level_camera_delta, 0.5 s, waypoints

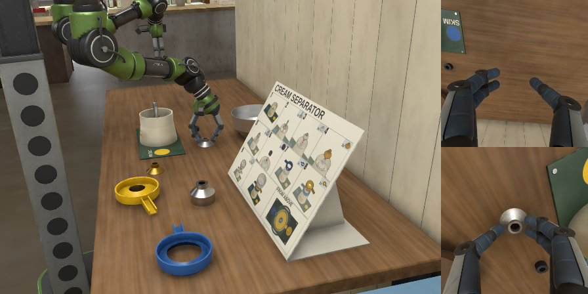R -70 516 1325, -7 100 0, -99 -7 10, 33, tips 0 -26 146, 12 25 147, -12 25 147. L -273 313 1739, 0 100 0, -26 0 97, 50, tips 0 34 145, 12 -32 147, -12 -32 147. Base. Camera 545, -1 39 92, 100 4 0

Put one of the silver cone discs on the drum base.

R499504500500501500483t500508500i500492500m500491500 L500500500500500500501t500500500i500499500m500499500 B500500500
